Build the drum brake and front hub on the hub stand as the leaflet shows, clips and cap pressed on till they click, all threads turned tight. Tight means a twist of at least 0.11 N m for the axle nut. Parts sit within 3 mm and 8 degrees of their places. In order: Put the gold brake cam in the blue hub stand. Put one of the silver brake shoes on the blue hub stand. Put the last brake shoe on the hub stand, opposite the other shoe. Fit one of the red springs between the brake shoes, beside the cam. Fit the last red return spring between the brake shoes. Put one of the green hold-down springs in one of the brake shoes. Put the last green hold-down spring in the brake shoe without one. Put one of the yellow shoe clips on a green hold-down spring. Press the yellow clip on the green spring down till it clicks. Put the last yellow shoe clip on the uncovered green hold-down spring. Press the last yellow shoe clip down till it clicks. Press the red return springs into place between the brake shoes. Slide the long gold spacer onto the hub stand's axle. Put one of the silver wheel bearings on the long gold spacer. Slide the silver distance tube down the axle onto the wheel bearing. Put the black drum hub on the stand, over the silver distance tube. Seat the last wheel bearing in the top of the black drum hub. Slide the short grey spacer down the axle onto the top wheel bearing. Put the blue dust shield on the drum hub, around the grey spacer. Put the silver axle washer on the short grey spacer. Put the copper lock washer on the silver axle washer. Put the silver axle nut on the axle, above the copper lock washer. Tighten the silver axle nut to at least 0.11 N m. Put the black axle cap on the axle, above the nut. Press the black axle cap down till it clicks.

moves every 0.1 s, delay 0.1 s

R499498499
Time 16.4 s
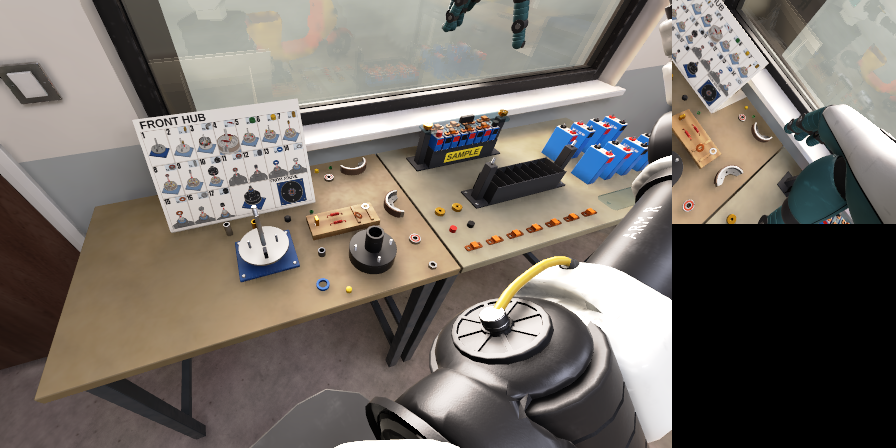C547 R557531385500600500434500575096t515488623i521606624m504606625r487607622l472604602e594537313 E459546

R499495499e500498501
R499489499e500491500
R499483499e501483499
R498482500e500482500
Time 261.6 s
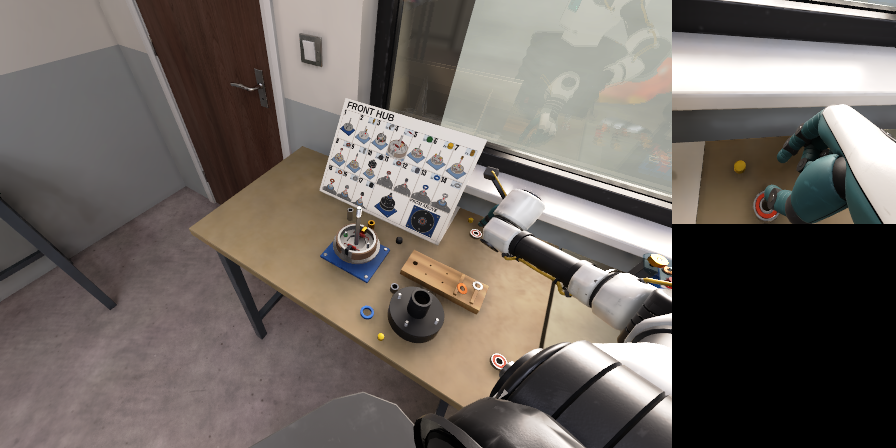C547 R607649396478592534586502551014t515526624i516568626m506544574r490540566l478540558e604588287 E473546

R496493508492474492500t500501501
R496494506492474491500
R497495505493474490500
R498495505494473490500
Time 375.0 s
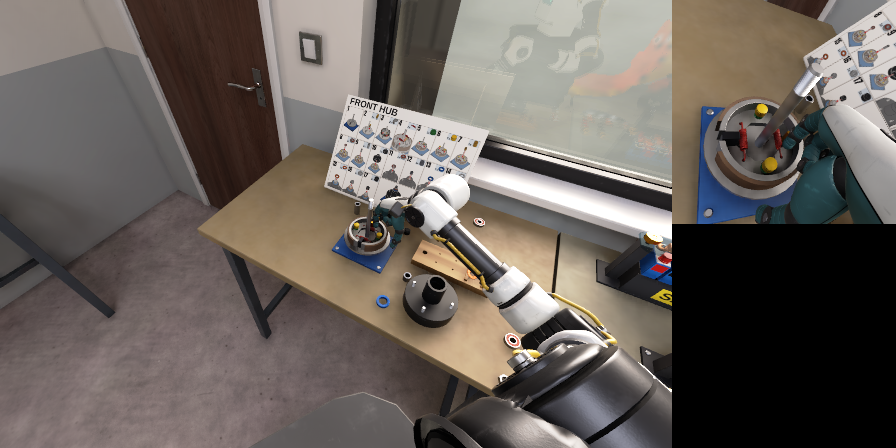C547 R532644380485599491453501588042t515507624i516586625m506544575r490540566l479539560e585610291 E473546

hold
Ri499502500
hold
hold
R500499500
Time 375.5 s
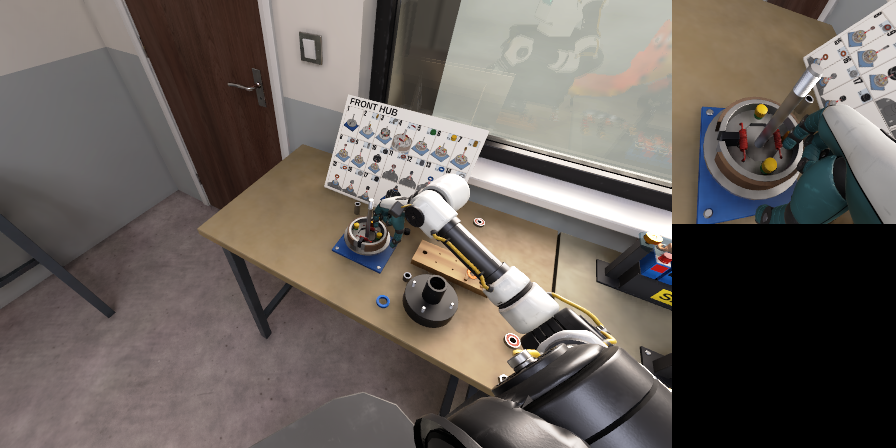C547 R532644380485599491453501588042t515507624i515586625m506544575r490540566l479539560e585610291 E473546

R500499501
hold
Ri500502501
R499498500
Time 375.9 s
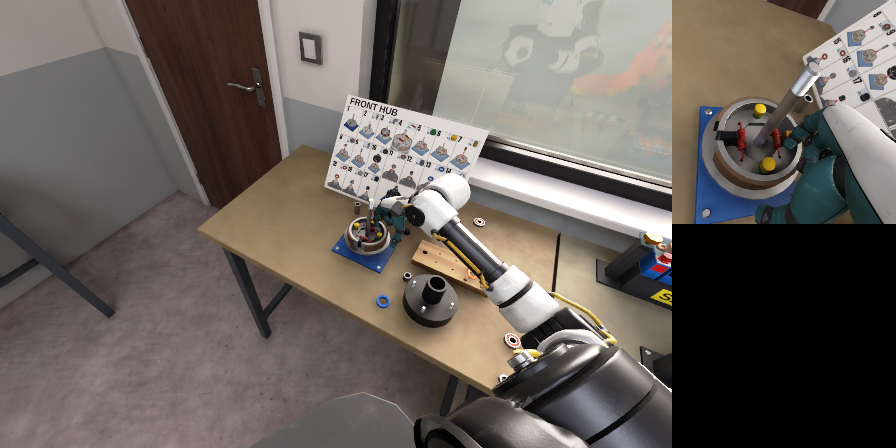C547 R532644380485599491453501589043t515507624i515586625m506544575r490540566l479539560e585610291 E473546

hold
R499495500
R498491499i500502499
R498487498
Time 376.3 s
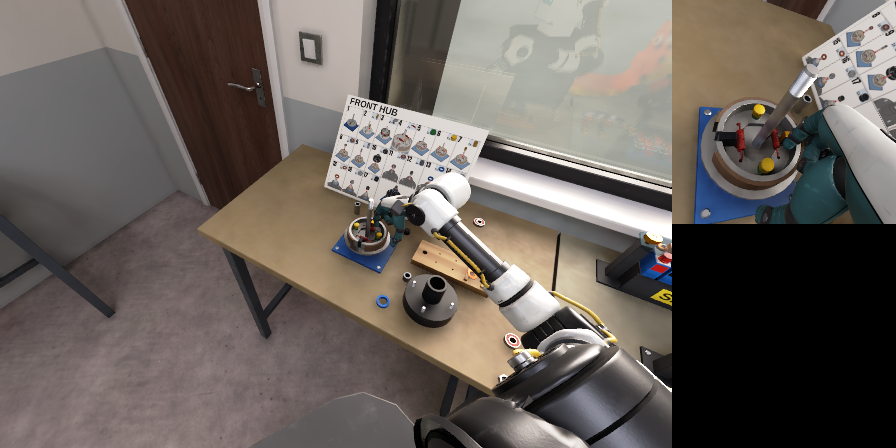C547 R532643380485599491453501588043t515507624i515587626m506544575r490540566l479539560e585609292 E473546

R498487497i500500499
Ri500499500
R499496499
Ri500499500
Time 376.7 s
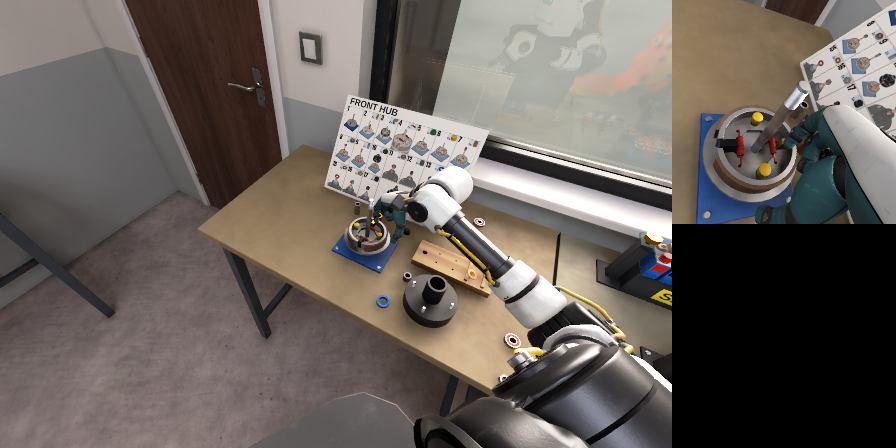C547 R531640380485599491453501588043t515507624i515587625m506544575r490540566l479539560e587607292 E473546

hold
R499500499
R498504496
R497509494
R497508495
R497505497
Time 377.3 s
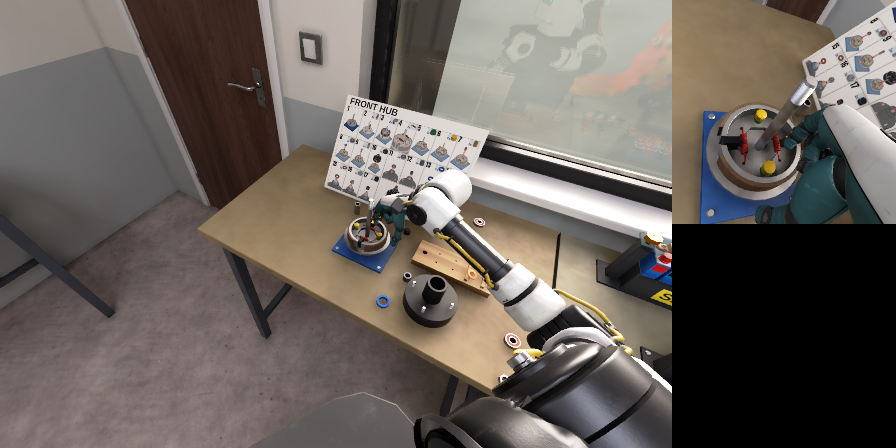C547 R531642378485599491453501588043t515507624i515586625m506544575r490540566l479539560e586608291 E473546

R498503499
R499503500
hold
R500500500
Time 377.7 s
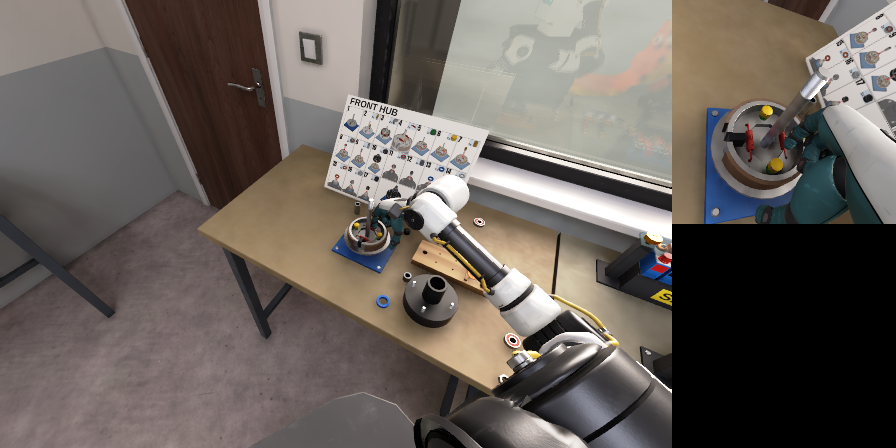C547 R531644378485599491453501589042t515507624i515586625m506544575r490540566l479539560e585610290 E473546

hold
R500500500
R500500500
R500500501
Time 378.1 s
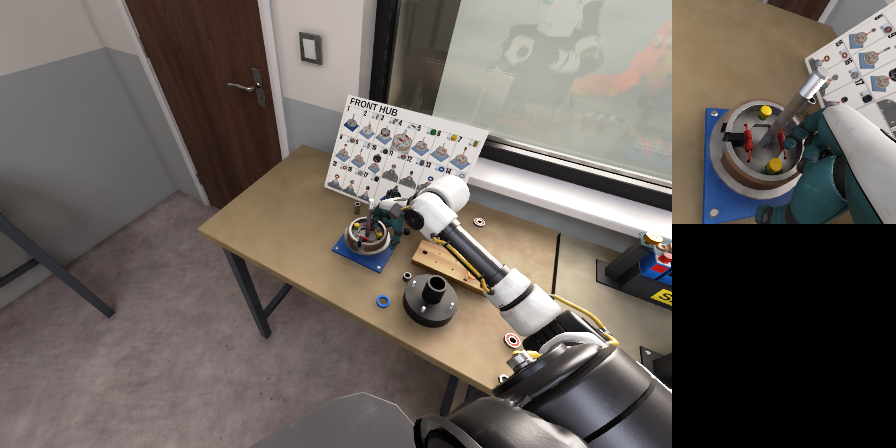C547 R531644379485599492453500588043t515507624i515586625m506544575r490540566l479539560e585610290 E473546

R500500500
hold
Ri501500501
hold
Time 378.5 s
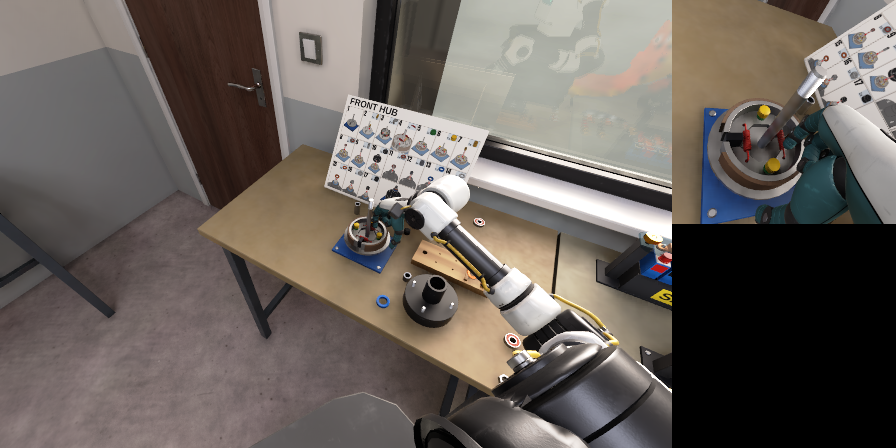C547 R531644379485599492453500588043t515507624i515586625m506544575r490540566l479539560e585610290 E473546

hold
Ri500501500
hold
Ri499501500
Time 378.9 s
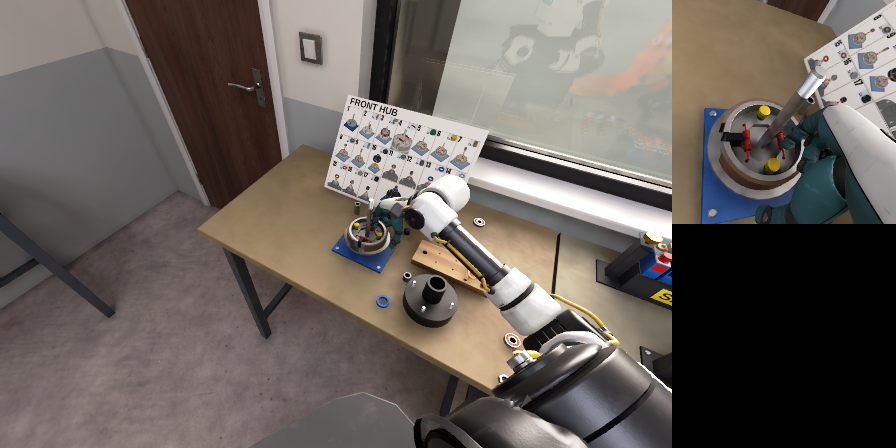C547 R531644379485599492453500588042t515507624i516586626m506544575r490540566l479539560e585610290 E473546

hold
R500500500
hold
hold
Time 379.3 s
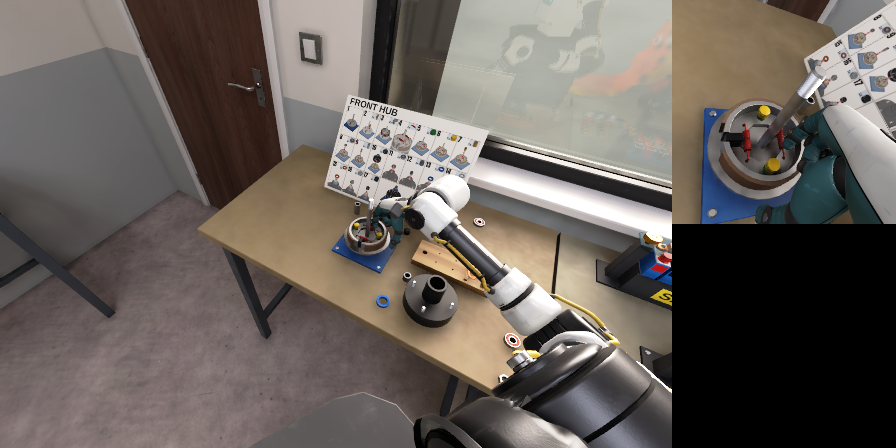C547 R531644379485599492453500588043t515508624i515586626m506544575r490540566l479539560e585609291 E473546

R499500500i500501499
hold
hold
hold
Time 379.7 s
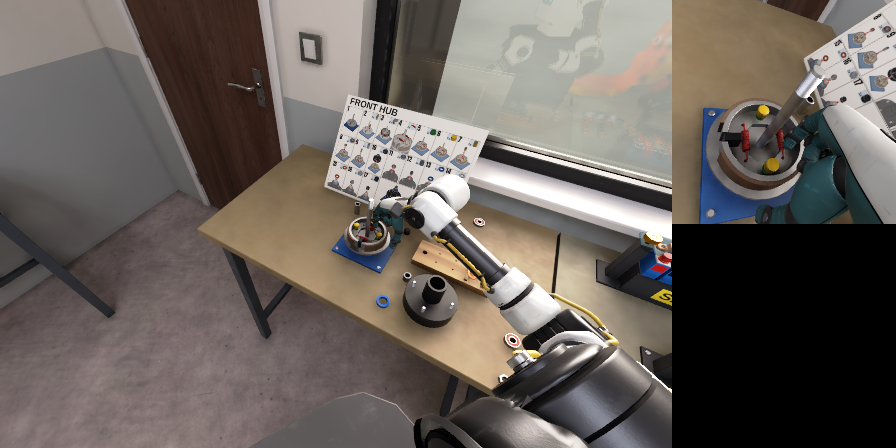C547 R531644379485599492453500588043t515508624i515587625m506544575r490540566l479539560e585610291 E473546

hold
R500500500
hold
hold
Ri499500501
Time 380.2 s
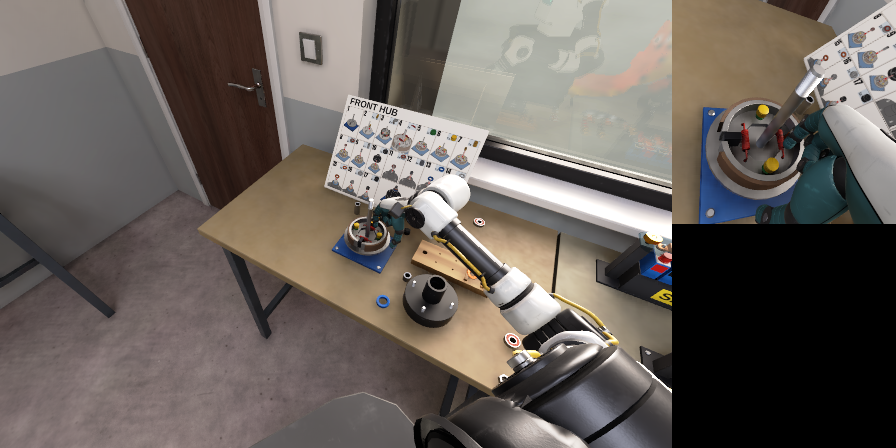C547 R531644379485599492453500588043t515508624i515587625m506544575r490540566l479539560e585610291 E473546

hold
hold
hold
hold
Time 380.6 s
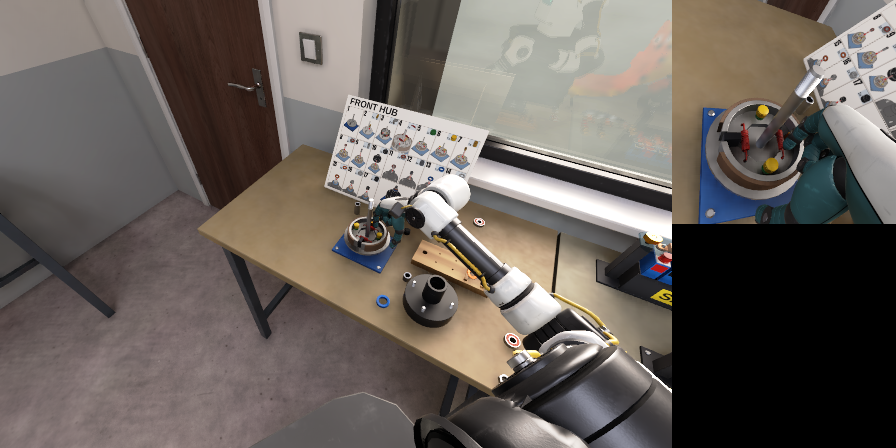C547 R531644379485599492453500588043t515507624i515586626m506544575r490540566l479539560e585609291 E473546

R499496500
R499492500i500500499
R499488500
R499487499
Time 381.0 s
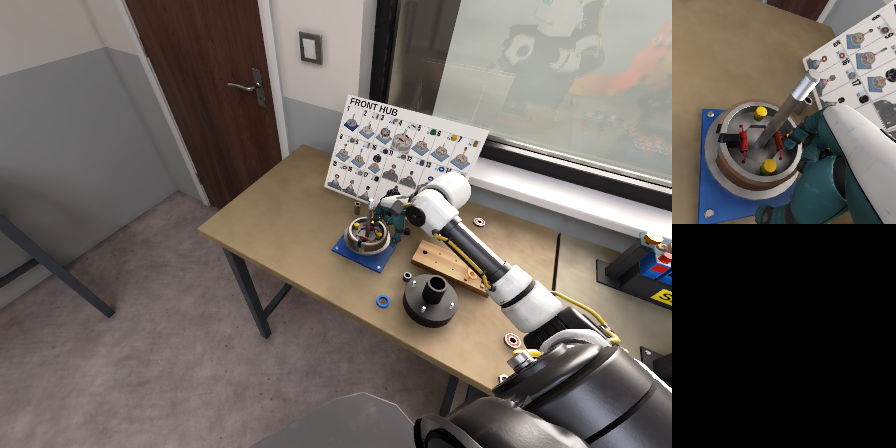C547 R531642379485599491454501589042t515507624i515586625m506544575r490540566l479539560e586609291 E473546

R499490499
hold
hold
hold
R502497511499502502500t500511500i501487500
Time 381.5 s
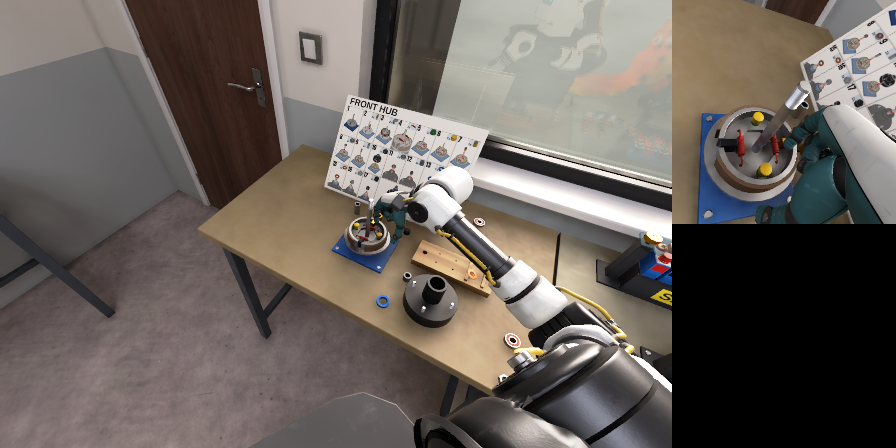C547 R531640379485599491453501588043t515507624i515586625m506544575r490540566l479539560e587607292 E473546

R506497524497504505500
R510501537497506507500t500510500i500487500
R511507545498507507500t500509500i500496500
R508514547498506506500t500508500i500496500
